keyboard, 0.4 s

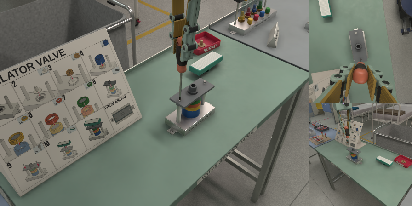R 72 450 732, 0 100 0, 45 0 -89, 31. Camera 736, 0 66 75, 100 0 0

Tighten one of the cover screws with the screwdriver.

> r8 q1 x31
